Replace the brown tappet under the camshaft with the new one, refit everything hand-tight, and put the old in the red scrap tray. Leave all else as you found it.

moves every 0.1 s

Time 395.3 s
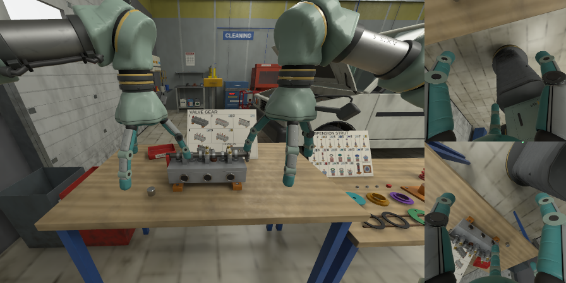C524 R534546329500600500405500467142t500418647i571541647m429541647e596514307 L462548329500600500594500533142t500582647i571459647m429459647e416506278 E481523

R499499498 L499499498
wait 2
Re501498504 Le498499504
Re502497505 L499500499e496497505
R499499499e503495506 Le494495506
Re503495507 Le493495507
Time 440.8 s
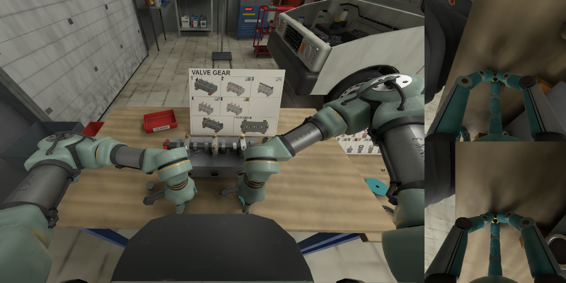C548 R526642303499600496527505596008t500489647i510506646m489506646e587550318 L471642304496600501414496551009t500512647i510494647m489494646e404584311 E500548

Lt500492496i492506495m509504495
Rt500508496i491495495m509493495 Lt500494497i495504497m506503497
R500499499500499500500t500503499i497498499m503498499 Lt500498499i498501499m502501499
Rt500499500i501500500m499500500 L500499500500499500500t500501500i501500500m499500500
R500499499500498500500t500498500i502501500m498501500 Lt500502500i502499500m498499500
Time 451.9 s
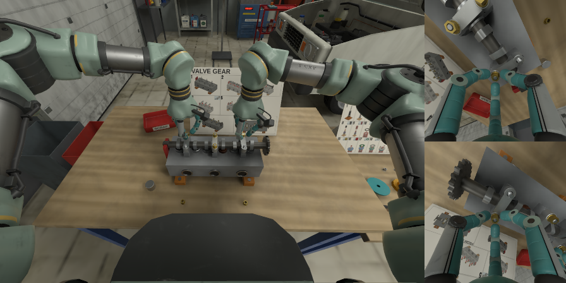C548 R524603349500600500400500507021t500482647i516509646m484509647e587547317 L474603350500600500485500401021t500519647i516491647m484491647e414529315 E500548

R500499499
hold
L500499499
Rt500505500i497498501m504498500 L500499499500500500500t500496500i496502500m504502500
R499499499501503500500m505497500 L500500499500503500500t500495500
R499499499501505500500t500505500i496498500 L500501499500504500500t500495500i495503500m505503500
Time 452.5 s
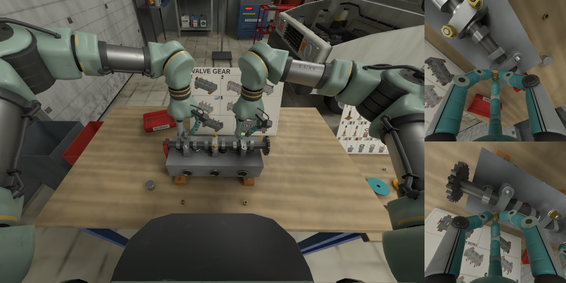C548 R524603349500600500401500512014t500486647i514508647m487507647e587547317 L474603350500600500480500402014t500515647i513492647m487492647e414529315 E500548

R499499499500498500500t500505500i495497500m505497500 L500500499500496500500t500495500i495503500m505503500
R500499498500485500500t500501500i495497500m505497500 L500499499500484500500t500495500i495503500m505503500
R500499498500468500500i495497499m501499499 L500499499501468500500t500499499i499501499m502501499
R500499498500455500500t500505498i496498498m505498497 L500499499501455500500t500495497i494503496m506504496
R500499499500445499500t500509496i493495495m510496494 L500500499500444500500t500491495i489505493m511507493
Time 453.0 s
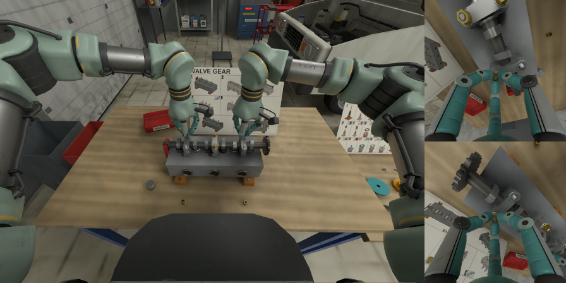C548 R524603349500600500403500475010t500487647i510507647m488506647e587545317 L474604350500600500518501402009t500513647i511494647m489493647e414529316 E500548

R500499499500438499500t500512494i490493493m515493492 L500499499500438499500t500489494i487506492m513508492
R499499499500435500500t500512494i489492492m515493492 L500499499500435499500t500490495
R499498499500433500500i489492493 L500498499500434500500
R499498499500433500500t500511495 L500498499500434500500e500511503
R500498498500433500500m513493493 L500498499500433500500m512508492
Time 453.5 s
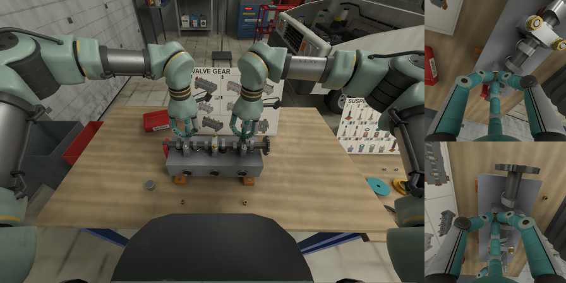C548 R524603349500600500467500406008t500488647i511506647m490506647e586540317 L474604350500600500591500460008t500512646i510494646m490494647e413532316 E500548

R500498498500433500500 L500498499500433500500
R500498498500433500500 L500498498500433500500
R500498498500433500500 L500498499500434500500
R500498499500434500500 L500498498501434500500
R500498499500434500500 L500498499500433500500
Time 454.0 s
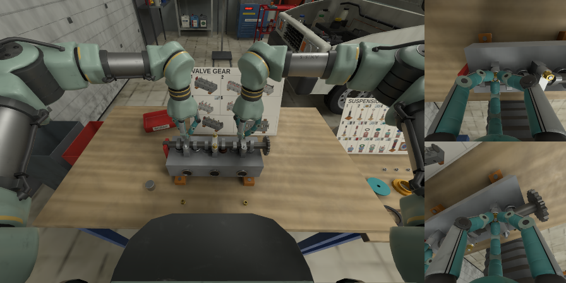C548 R524603349500600500562500421008t500488647i511506647m490506647e586535316 L474603350500600500583500555008t500512646i510494646m490494646e412536316 E500548

R500498499500433500500 L500498498500433500500
R500498498500433500500 L500498499500433500500
R500498498500433500500 L500498499500434500500
R500498498500433500500 L500498499500434500500
R500498499500433500500m512491492 L500498499500433500500
